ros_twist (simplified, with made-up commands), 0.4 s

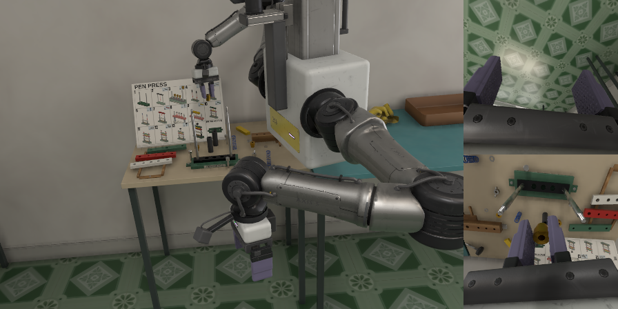R 181 -534 1068, 0 15 -99, 100 0 0, 21. L 340 420 1048, 0 0 -100, 0 -100 0, 94. Base. Camera 545 1091 1628, -23 -86 -45, -95 30 -8

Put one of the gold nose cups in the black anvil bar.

right_twist: {linear: {x: 0.000, y: 0.000, z: -0.232}, angular: {x: -0.01, y: 0.00, z: -0.01}}
right_gripper: {position: 0.000}
left_twist: {linear: {x: 0.000, y: 0.000, z: 0.000}, angular: {x: 0.00, y: 0.00, z: 0.00}}
left_gripper: {position: 0.094}
cmd_vel: {linear: {x: 0.000, y: 0.000}, angular: {z: 0.000}}
